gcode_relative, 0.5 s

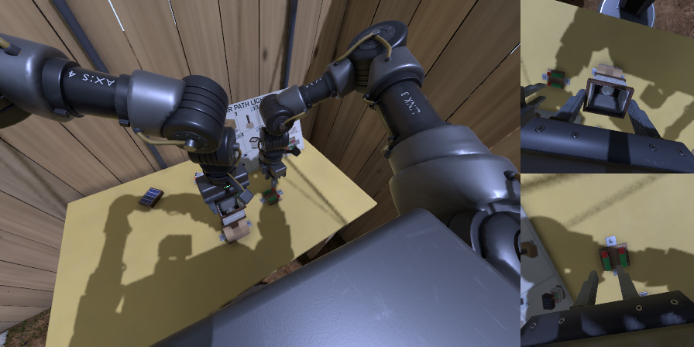R 477 -229 87, 0 0 -100, -100 -10 0, 34. L 379 -49 201, 0 0 -100, -10 100 0, 74. Base. Camera 121 -31 624, 58 -25 -77, -40 -92 0

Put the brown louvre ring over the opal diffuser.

T2 G91 G1 X0.7 Y2.2 Z-9.4 A0.0 B0.0 C0.0 S64.7
